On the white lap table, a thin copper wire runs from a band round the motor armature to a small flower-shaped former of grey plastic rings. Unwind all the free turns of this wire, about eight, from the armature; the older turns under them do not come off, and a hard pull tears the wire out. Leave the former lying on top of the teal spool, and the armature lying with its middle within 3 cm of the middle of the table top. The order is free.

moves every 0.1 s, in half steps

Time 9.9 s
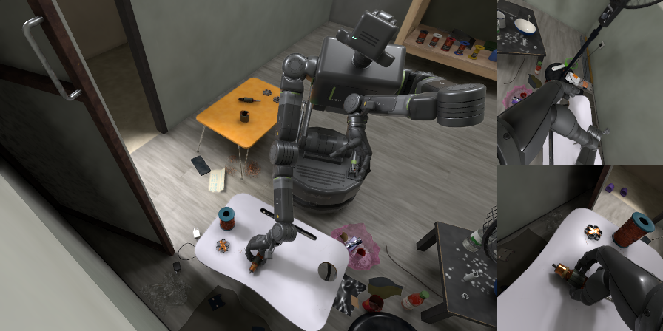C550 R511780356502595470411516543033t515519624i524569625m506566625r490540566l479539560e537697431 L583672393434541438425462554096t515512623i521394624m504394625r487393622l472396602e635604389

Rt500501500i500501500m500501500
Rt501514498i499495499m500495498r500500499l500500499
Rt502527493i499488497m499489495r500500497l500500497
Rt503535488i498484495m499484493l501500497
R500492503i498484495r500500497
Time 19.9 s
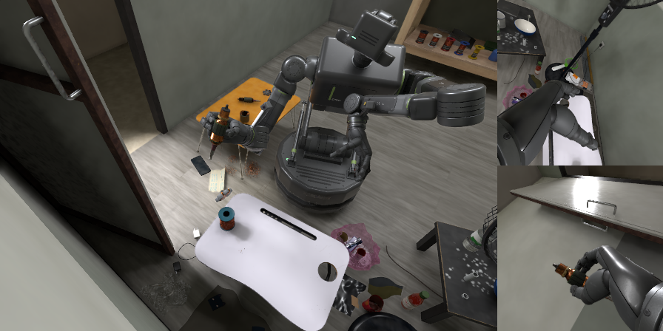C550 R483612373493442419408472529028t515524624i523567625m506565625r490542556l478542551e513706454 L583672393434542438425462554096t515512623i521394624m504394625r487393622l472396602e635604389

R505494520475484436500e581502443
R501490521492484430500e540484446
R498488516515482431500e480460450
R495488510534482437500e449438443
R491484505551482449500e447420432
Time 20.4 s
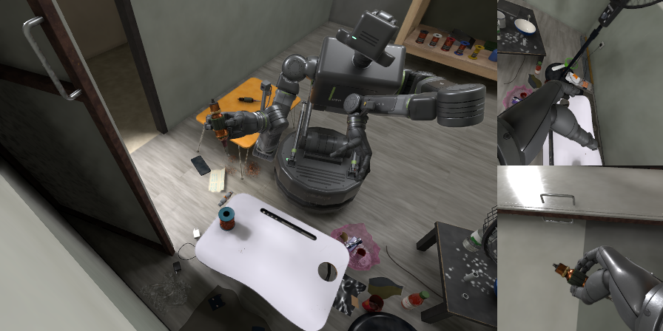C550 R482611377471450418405524518028t515524624i523567625m506565625r490542556l478542551e519701442 L583672393434542438425462554096t515512623i521394624m504394625r487393622l472396602e634604389

R490482501562482463500e457408425
R492482494570482483500e464406433
R492482488574482502500e460410449
R495482483570482522500e453426476
R501484480563482537500e443446501
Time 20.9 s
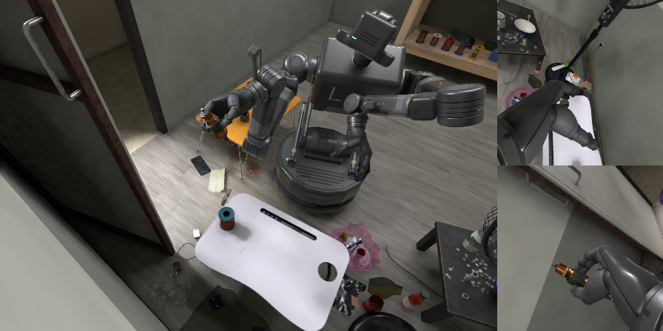C550 R480610374480503402405524520028t514524624i523567625m506565626r490542556l478542551e509680429 L583672393434541438425462554096t515512623i521394624m504394625r487393622l472396602e635604389

R509488478548484554500e443478524
R515490478532484563500e447506542
R520496481511484570500e453536564
R524496485494482572500
R530502491474482566500
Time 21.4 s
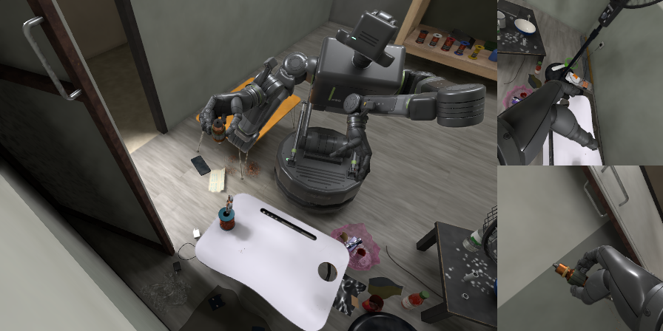C550 R483610369485517403405471509028t514524624i523567625m506565625r490542556l478542551e497681439 L583672393434542438425462554096t515512623i521394624m504394625r487393622l472396602e635605389

R530502497459482558500
R531506501442482544500
R531506506431482529500e575596553
R531510509426482509500e628596510
R527508513428482491500e662578476
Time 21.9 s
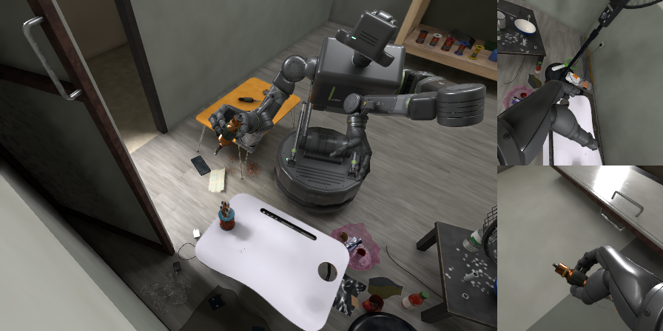C550 R490610369499470405416448518028t515524624i523567625m506565625r490542556l478542551e507702455 L583672393434542438425462554096t515512623i521394624m504394625r487393622l472396602e635604389

R522510512437482471500e668552456
R521506513445482456500e655522452
R515500516459482442500e610502459
R509494521473482434500e549492467
R501490521493484429500e485480470
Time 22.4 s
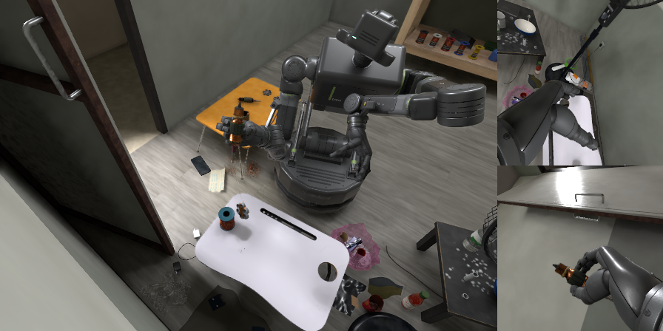C550 R493611373491436424402491519028t515524624i523567625m506565625r490542556l478542551e536708446 L583672393434541438425462554096t515512623i521394624m504394625r487393622l472396602e635604389

R497490517513484430500e447464462
R493486510534482437500e419440447
R493486504549480450500e401418439
R490486498563482465500e398400437
R490484495571482482500e420392438
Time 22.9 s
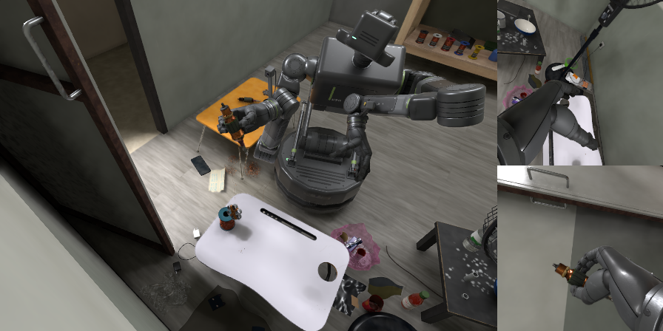C550 R490611375478467408406533511028t515524624i523567625m506565625r490542556l478542551e519694435 L583672393434542438425462554096t515512623i521394624m504394625r487393622l472396602e634604389

R492482491574482502500e449402446
R496482484570482519500
R501486477561484538500
R505486479548484548500
R505492487529488536500
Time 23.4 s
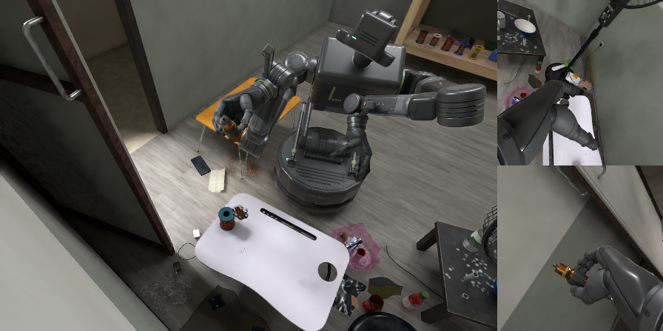C550 R490610370490517402401509511028t515524624i523567625m506565626r490542556l478542551e506676428 L583672393434542438425462554096t515512623i521394624m504394625r487393622l472396602e635604389

R504492496512494519500
hold
hold
hold
hold
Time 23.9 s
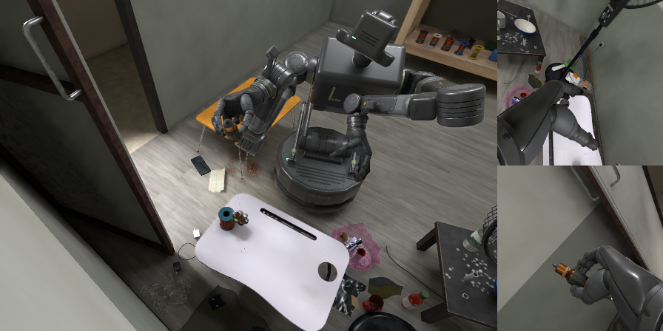C550 R490610369491521403400501509028t515524624i523567625m506565626r490542556l478542551e504675429 L583672393434542438425462554096t515512623i521394624m504394625r487393622l472396602e635604389

hold
hold
hold
hold
R510494493501494527500
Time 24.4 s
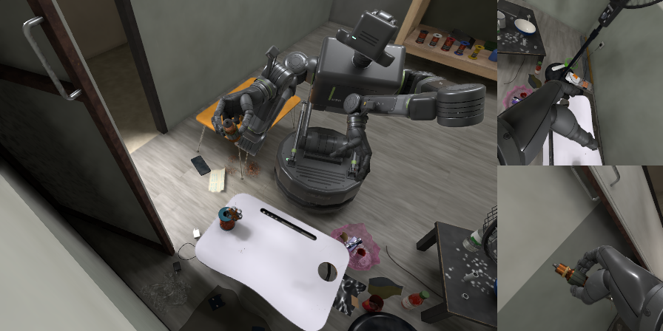C550 R490610369491521403400501509028t515524624i523567625m506565626r490542556l478542551e504675429 L583672393434542438425462554096t515512623i521394624m504394625r487393622l472396602e635604389

R519494485501486554500e460532551
R527498482491482572500e453554581
R530500488476482570500e461566595
R534504492456482561500t504534487e483584601
R534506498441482548500e512592591
